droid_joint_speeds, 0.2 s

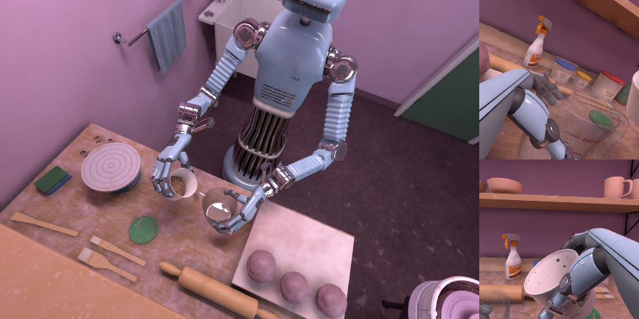R joints 24 22 2 110 24 -50 40, 643 -163 191, 41 57 -71, 91 -21 36, 92, tips 16 35 129, 24 144 127, 6 143 127, -11 142 123, -28 142 106. L joints 32 27 -31 91 31 -27 78, 636 -18 91, 8 -90 -43, -100 -8 0, 105, tips 16 -30 127, 25 -152 127, 6 -151 127, -11 -148 122, -28 -148 106. Torso joints 419. Camera 848 42 850, -49 -9 -87, -38 92 12

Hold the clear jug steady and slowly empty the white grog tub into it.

[0.28, 0.02, -0.34, -0.16, -0.36, 0.08, -0.30, 0.29, 0.000, 0.000, 0.000, 0.000, 0.000, 0.000, 0.000, 0.000, 0.000, 0.000, 0.000, 0.000, 0.000, 0.000, 0.000, 0.00, 0.00, 0.00, 0.00, 0.00, 0.00, 0.00, 0.16, 0.003, -0.005, -0.001, -0.003, -0.006, -0.004, 0.000, -0.001, -0.005, 0.000, -0.007, 0.001, 0.000, 0.000, 0.000, 0.000]
